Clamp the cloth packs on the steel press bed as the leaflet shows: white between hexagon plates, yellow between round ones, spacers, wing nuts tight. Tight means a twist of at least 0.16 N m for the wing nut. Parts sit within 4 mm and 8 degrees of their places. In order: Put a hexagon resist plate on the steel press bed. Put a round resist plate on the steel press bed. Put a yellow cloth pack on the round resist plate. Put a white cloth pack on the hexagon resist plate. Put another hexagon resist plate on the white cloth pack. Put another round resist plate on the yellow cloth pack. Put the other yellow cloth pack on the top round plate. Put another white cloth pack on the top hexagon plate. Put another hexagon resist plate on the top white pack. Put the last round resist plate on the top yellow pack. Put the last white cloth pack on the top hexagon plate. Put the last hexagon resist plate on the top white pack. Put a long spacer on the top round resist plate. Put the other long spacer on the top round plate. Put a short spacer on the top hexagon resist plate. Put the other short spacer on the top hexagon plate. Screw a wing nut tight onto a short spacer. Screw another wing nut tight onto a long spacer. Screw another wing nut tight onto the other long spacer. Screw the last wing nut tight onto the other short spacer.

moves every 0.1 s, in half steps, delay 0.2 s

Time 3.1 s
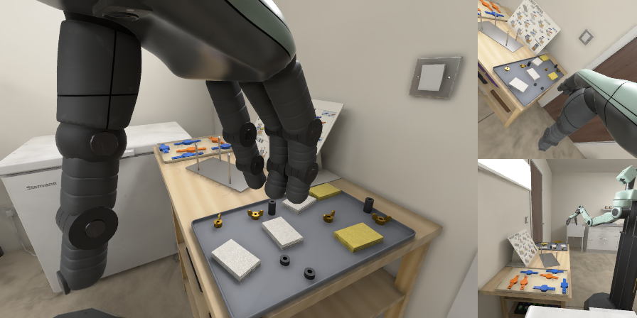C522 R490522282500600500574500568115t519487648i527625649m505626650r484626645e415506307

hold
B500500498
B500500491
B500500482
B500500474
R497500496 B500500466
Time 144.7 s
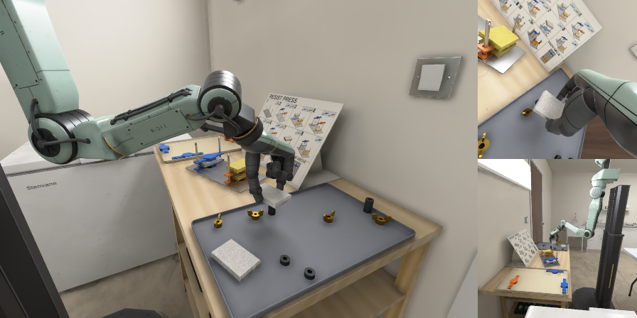C522 R514567371508599491573500569033t520521649i519592650m508554576r487551567e408530364

R440458614502436502500
R440468616502436502500
R440484616504436503500
R439494618504436503500
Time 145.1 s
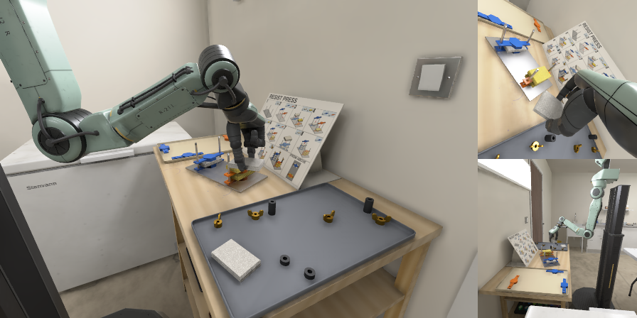C522 R502558392511599495539501592033t520521649i519591650m508554576r487551567e409530366

R437500620502438502500
R436500622502438502500
R436500622504436503500
R439502618504438503500
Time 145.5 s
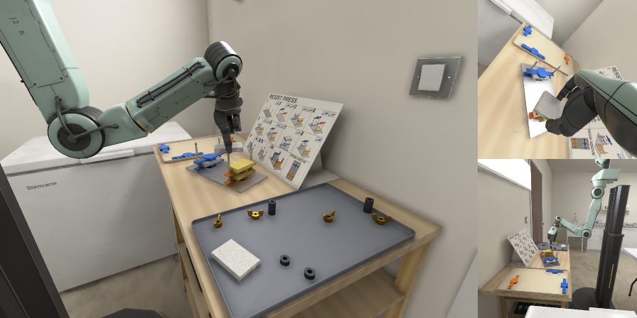C522 R489554418512599500492501600033t520521649i519591650m508554576r487551567e414530370

R443502611502442502500
R449500600502448502500
R460500576504460503500
R474500550504472503500
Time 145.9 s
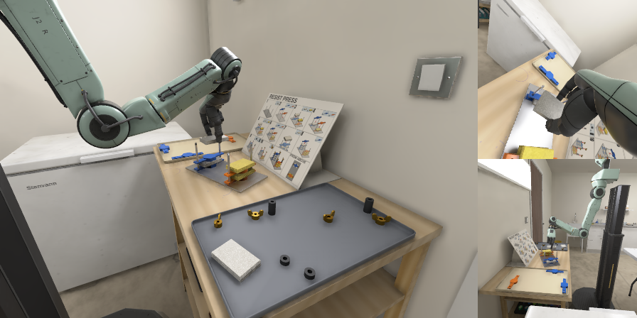C522 R473555447509599504444502583033t520521649i519591650m508554576r487551567e421527380

R487498526502486500500
R494498511502496500500
hold
hold
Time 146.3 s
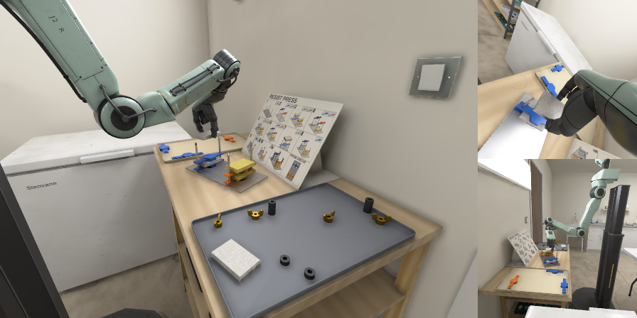C522 R467555459507599507427501568033t520521649i519592650m508554576r487551567e425525387

hold
hold
hold
R502510500
R502522500
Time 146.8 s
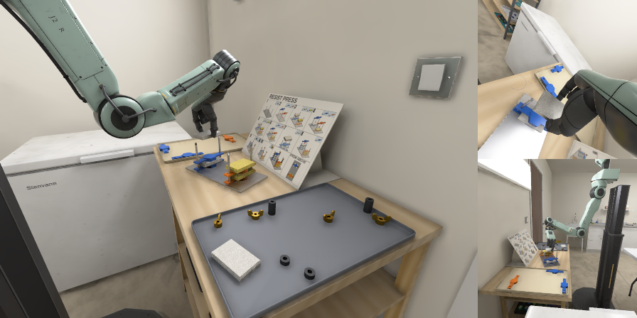C522 R467555459507599508427500568033t520521649i519591650m508554576r487551567e425525387

R500546500
R500564500
R500570500
R500564500
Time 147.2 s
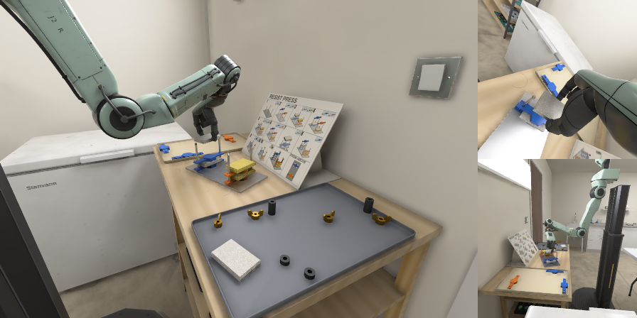C522 R467561459507599507427500568033t520521649i519591650m508554576r487551567e424525386

R500546500
R500526500
R500510498
R498502498
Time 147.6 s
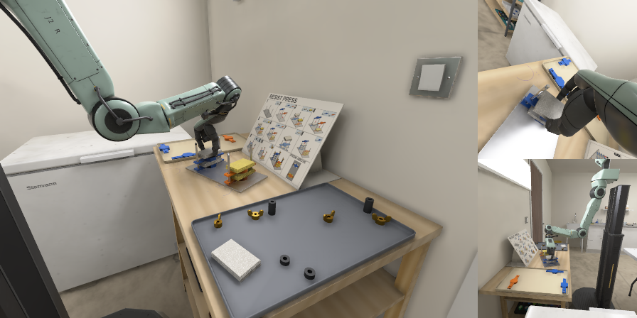C522 R467574459507600507427500568033t520521649i519591650m508554576r487551567e422526385

hold
hold
Rt502517497i502483497
R500498500t501506499i501494499
